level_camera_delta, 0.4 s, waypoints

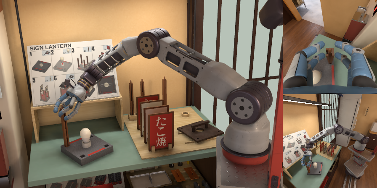R -376 621 1417, -58 63 -51, -66 -1 75, 25, tips 19 -20 146, 18 21 146, -18 22 147, -18 -22 147. Base. Camera 1621, -1 36 93, 100 3 0

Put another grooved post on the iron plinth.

R507493506500500500504t500497501i500503501m500502500r500499500
